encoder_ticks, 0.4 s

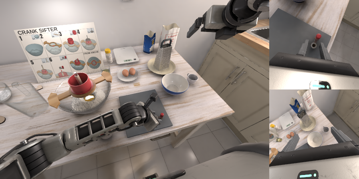R joints -22 99 39 131 -115 80 70, 432 -376 342, 65 -27 -71, -38 -93 0, 110. L joints 38 5 -80 97 -147 58 9, 318 -182 32, 16 -62 -77, -97 -25 0, 38. Torso joints 470. Base. Head -16 50. Camera 114 -21 518, 62 -17 -76, -27 -96 0
1796,3170,2487,3539,738,2959,2842,110,2485,2109,1137,3151,375,2709,2153,38,470,0,0,2048,1869,2615

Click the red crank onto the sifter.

1796,3170,2487,3539,738,2959,2842,110,2482,2108,1136,3144,373,2703,2151,38,470,0,0,2048,1870,2615
